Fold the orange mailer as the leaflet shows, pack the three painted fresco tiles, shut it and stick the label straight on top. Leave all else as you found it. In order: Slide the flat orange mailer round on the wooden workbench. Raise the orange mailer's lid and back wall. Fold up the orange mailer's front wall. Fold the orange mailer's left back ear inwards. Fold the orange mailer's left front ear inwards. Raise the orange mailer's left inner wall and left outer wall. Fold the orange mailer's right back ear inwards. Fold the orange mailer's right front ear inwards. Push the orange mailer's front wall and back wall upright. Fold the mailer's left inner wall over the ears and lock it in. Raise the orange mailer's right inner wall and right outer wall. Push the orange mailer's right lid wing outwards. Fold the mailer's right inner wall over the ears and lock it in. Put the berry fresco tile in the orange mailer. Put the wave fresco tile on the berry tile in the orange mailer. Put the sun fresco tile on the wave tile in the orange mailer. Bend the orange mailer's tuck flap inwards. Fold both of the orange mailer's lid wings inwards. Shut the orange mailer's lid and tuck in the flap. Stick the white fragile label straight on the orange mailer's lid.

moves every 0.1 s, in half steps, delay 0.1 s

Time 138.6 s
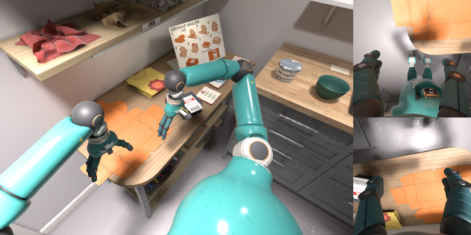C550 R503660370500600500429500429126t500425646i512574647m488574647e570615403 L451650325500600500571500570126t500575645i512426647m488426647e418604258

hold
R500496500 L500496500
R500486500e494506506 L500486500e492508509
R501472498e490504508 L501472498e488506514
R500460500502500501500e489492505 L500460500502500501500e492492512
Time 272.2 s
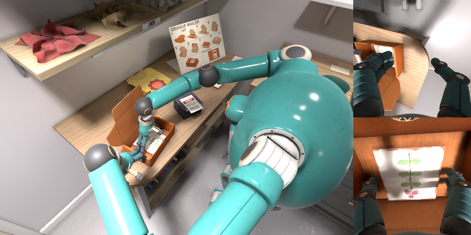C550 R474695374500600499452499412126t500419642i512577645m488581644e539626411 L467663322517594530452534419081t500550646i512451647m488450647e501617244

Rt500504503m500495502
Ri500500501m500495502
Rt500503502i500499501
Rm500496501
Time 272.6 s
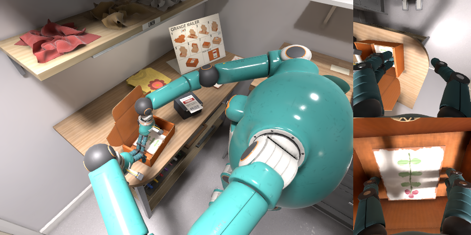C550 R474695374500600499452499412126t500421644i512577646m488578645e539626411 L467663322517594530452534419081t500550646i512451647m488450647e501617244

Rt500503501
Rm500497501
Rt500503501m500497501
R500494500i500498500
R500450500
R502402504m500500501
R517386521500502500500t500499500i500501500m500501500
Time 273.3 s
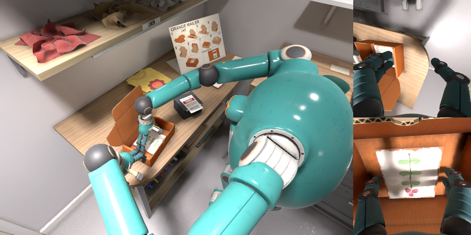C550 R474691374500600500452500412126t500424645i512575646m488574646e539624412 L467664322517594530452534419081t500550646i512451647m488450647e501617244

R538404540500504500500t500498499i500502499m500502499
R561442563500506500500t500498499m500502499e526484612
R578476581500506500500t500498499i500502499m500502499e542502624
R587496590499506497500e557514620
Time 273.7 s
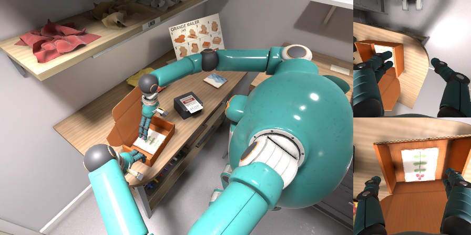C550 R482671382499600500450499414126t500423644i512576645m488576646e541616430 L467663322517594530452534419081t500550646i512451647m488450647e501617244

R589498591499508497500t500498499i500502499m500502499e566514609
R589500591501508498500e574510602
R589502591501508498500e581508595
R586502591499506497500m500501499e588504588
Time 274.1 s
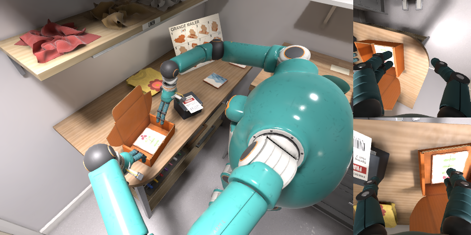C550 R501670402499600500445499416126t500421643i512578644m488578645e555619455 L467663322517594530452534419081t500550646i512451647m488450647e501617244

R584500594499506497500e594498580
R584502594501506498500e601494572
R581502595501508498500t500499499i500501499m500501499e606488564
R579500594
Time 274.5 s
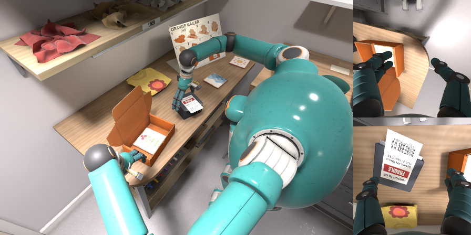C550 R519670422499600500441499419126t500420643i512578644m488578644e576619473 L467663322517594530452534419081t500550646i512451647m488450647e501617244

R581500595499506497500m500501500
R581500595501508498500
R580500597500508500500t500499500i500501500m500501500
R579500594500506500500
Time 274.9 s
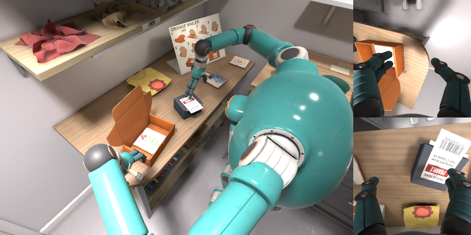C550 R534670441500600499437499422126t500420642i512579643m488580643e601614483 L467664322517594530452534419081t500550646i512451647m488450647e501617244

R581500595501506498500
R581500595501506498500
R578504596501506498500
R577516593
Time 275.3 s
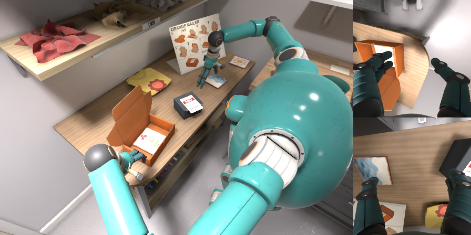C550 R554670464499600499433499426126t500419642i512580643m488580643e627604485 L467663322517594530452534419081t500550646i512451647m488450647e501617244

R576528592500502500500
R575540589
R568546582
R541530549501500498500
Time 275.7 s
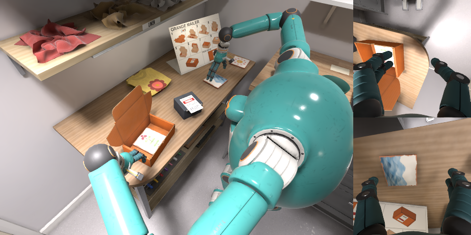C550 R568674482499600499431499427126t500419642i512580643m488580643e643594480 L467663322517594530452534419081t500550646i512451647m488450647e501617244

R513510516
hold
hold
hold
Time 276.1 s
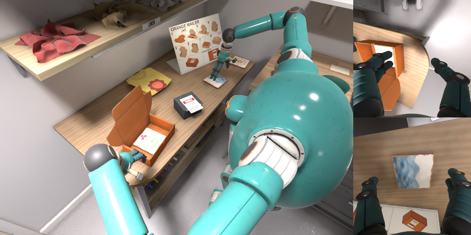C550 R576680491500600499431499427126t500419642i512580643m488580643e645593480 L467663322517594530452534419081t500550646i512451647m488450647e501617244

R500500500
hold
R498500499
hold
hold
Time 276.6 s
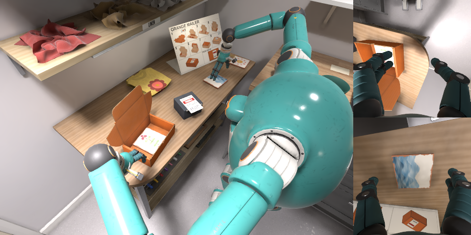C550 R575680491500600500431499427126t500419642i512580643m488580643e645593480 L467663322517594530452534419081t500550646i512451647m488450647e501617244

hold
R484526509
R473554518500502500500e467544517
R477566516
R489560509
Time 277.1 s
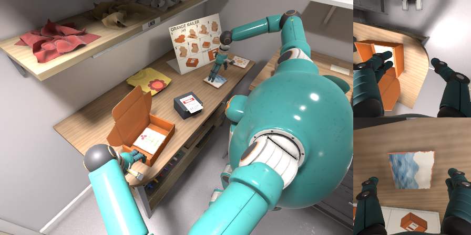C550 R572685493500600499431499428126t500419642i512580643m488580643e641598481 L468664322517594530452534419081t500550646i512451647m488450647e501617244

R499546502
R501526498
R500518500
R500516500
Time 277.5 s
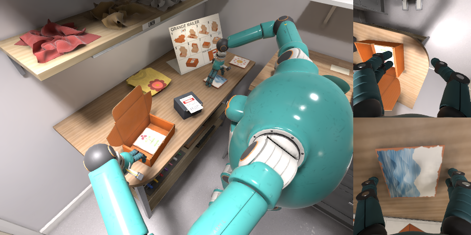C550 R571695494500600499431499428126t500419642i512580643m488580643e638604483 L467663322517594530452534419081t500550646i512451647m488450647e501617244

R500510500
hold
hold
hold
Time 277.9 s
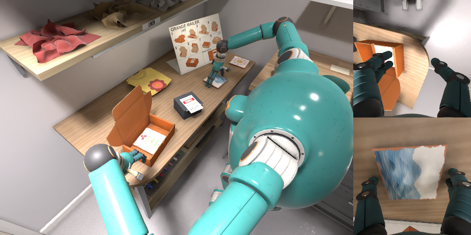C550 R571697494499600499431499428126t500419642i512581643m488580643e638605483 L467664322517594530452534419081t500550646i512451647m488450647e501617244

R501500498t500510503i500490503m500490503
R501496498t500514503i500486503m500486503
Rt500511503i500489503m500489503
R502500501t500504501i500490501m500490501
Ri500485501m500485501
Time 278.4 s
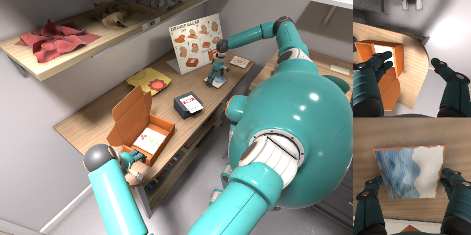C550 R571696494499600499431499428124t500429645i512571646m488570646e638605483 L467664322517594530452534419081t500550646i512451647m488450647e501617244

Rt500502500
Rt500503501i500493501m500497501
Rt500510504i500494502m500494502
Rt500521505i500486503m500486503
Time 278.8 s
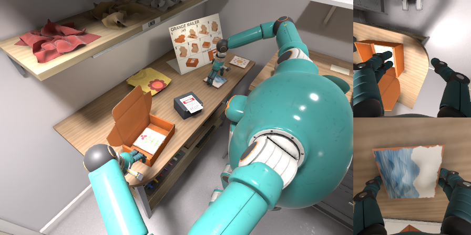C550 R571696494499600499431499428117t500429645i512563646m488563646e638605483 L467664322517594530452534419081t500550646i512451647m488450647e501617244

R503502499t500529505i500478503m500478503
R501496498t500527504m500477502
R503488499t500528503i500476502m500476502
R502482501
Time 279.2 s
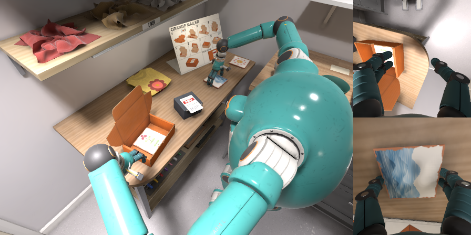C550 R571696494500600499431499428114t500431646i512562646m488562647e638605483 L467664322517594530452534419081t500550646i512451647m488450647e501617244

R497470501
R496436495
R492404490
R482398476500498500500
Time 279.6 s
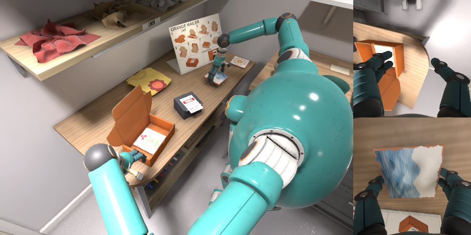C550 R571685493500600500431500428114t500431646i512562646m488562646e640601482 L467663322517594530452534419081t500550646i512451647m488450647e500617244

R467412459
R450446438500496500500
R437480422
R431498413498496499500
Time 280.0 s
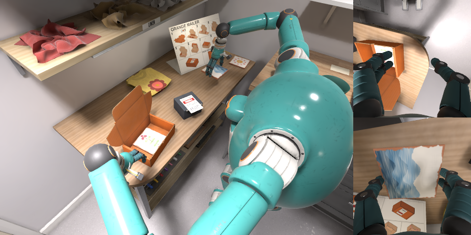C550 R564670485499600500432500427114t500431646i512562646m488562646e638596482 L467663322517594530452534419081t500550646i512451647m488450647e501617244

R429500412500494500500
R429502412499494502500e417540509
R429502412499494502500
R431502413499494502500
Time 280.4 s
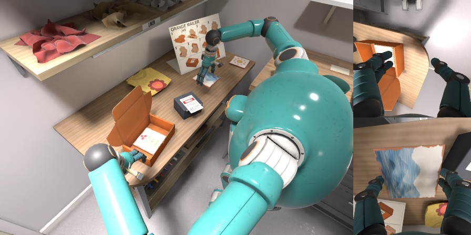C550 R547670463500600500436500424114t500431646i512562646m488562646e622606485 L467663322517594530452534419081t500550646i512451647m488450647e500617244

R431502413498494499500
R431500413498494499500
R431500413499494502500
R430502410499494502500
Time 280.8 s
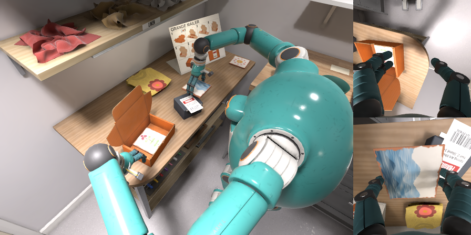C550 R534670446500600499439500421114t500431646i512562646m488562646e600615483 L467663322517594529452534419081t500550646i512451647m488450647e501617244

R431502413
R431500413500494500500
R431500413499494502500
R431500413499494502500
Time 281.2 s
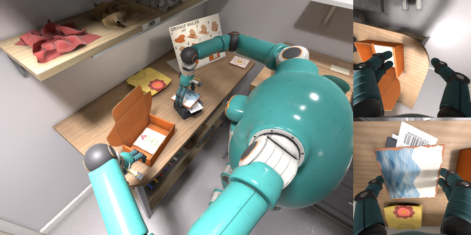C550 R517671424500600500443500418114t500431646i512562646m488562646e578620474 L467663322517594529452534419081t500550646i512451647m488450647e500617244

R431502413500494500500e412498434
R428500413500494500500
R427502415499496502500
R426500417499496502500
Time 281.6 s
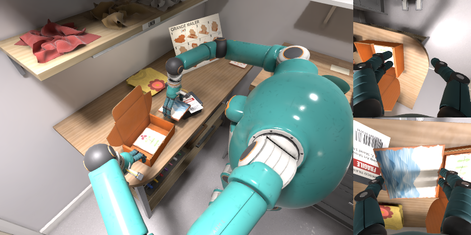C550 R502671405500600500446500416114t500431646i512562646m488562646e559620459 L467664322517594529452534419081t500550646i512451647m488450647e500617244

R428502418499494502500
R426502417499494502500
R426502417499496502500
R427502415500496500500
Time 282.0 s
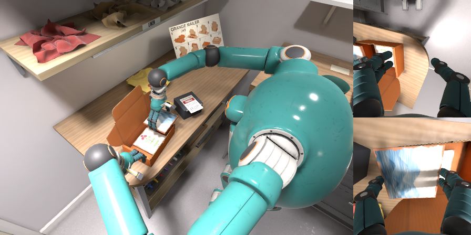C550 R488672389500600499449499414114t500431646i512562646m488562646e545619439 L467663322517594529452534419081t500550646i512451647m488450647e500617244

R433502421500496500500
R459502453499496502500
R486498486
hold
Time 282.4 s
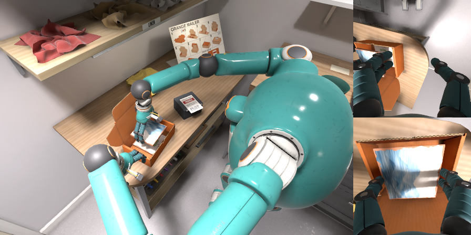C550 R474673373500600499452500413114t500431646i512562646m488562646e537616416 L467664321517594530452534419081t500550646i512451647m488450647e500617244

hold
hold
hold
R502532501
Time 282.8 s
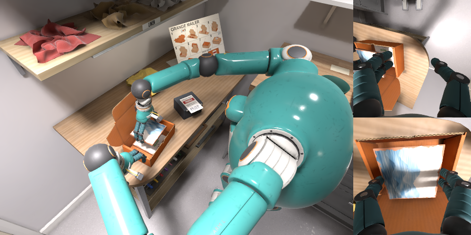C550 R474673374500600499452499412114t500431646i512562646m488562646e537616416 L467663322517594530452534419081t500550646i512451647m488450647e500617244

R501564503
R501576503
R499566502
R500546500
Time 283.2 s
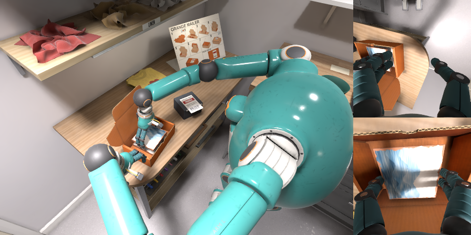C550 R474686374500600499452499412114t500431646i512562646m488562646e538622415 L467664322517594530452534419081t500550646i512451647m488450647e500617244

R500524500
R499512502
R500512500
hold
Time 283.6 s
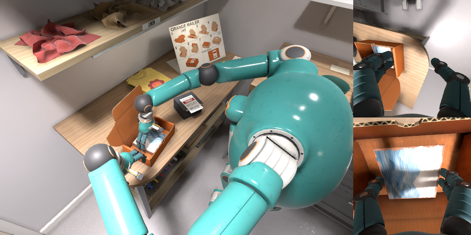C550 R474691374500600499452499412114t500431646i512562646m488562646e539625413 L467663322517594530452534419081t500550646i512451647m488450647e500617244

R500506500t500521504i500483502m500482502
R500506500500500500500t500507502i500494501m500494501
Rt500499500i500501500m500501500
Rt500499500i500502500m500502500
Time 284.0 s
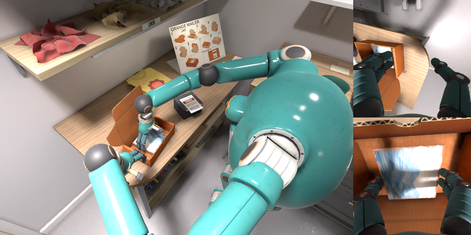C550 R474692374500600500452499412116t500430645i512563646m488563646e539626412 L468664322517594530452534419081t500550646i512451647m488450647e500617244

R502504501t500498500i500503500m500504500
Rt500497500i500504500m500504500
Rt500492498i500511499m500511499
Rt500495499
